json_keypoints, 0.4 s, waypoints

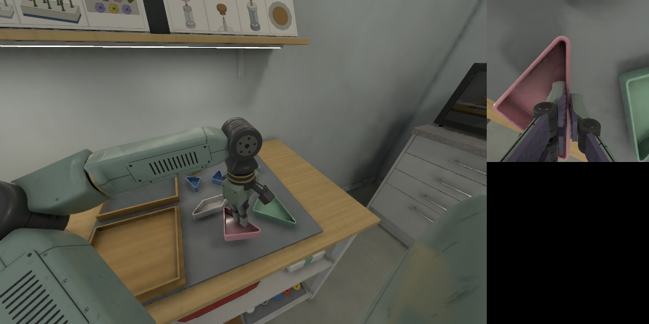R 472 -213 84, -1 0 -100, 30 -95 0, 3. Base. Camera 229 -50 473, 68 -47 -56, -57 -82 0
{"arm": {"points": [473.1, -212.4, 204.1, 469.0, -201.8, 84.1, 475.8, -223.5, 84.1]}, "base": [0.0, 0.0, 0.000]}

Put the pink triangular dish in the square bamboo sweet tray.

{"arm": {"points": [486.3, -142.3, 213.8, 478.3, -135.2, 93.9, 493.4, -148.7, 93.8]}, "base": [-0.1, 0.2, 0.000]}
